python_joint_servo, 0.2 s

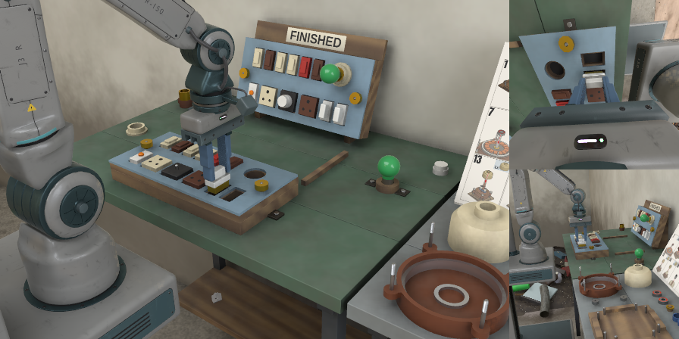R joints -1 -8 -17 138 -3 49 75, 324 -87 85, 0 0 -100, -100 -1 0, 31. Torso joints 398. Camera -324 -735 565, 67 58 -47, 64 -77 -4
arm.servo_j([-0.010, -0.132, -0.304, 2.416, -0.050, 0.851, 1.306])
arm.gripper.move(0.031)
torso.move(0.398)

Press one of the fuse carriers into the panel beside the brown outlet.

arm.servo_j([-0.009, -0.121, -0.306, 2.425, -0.047, 0.831, 1.302])
arm.gripper.move(0.019)
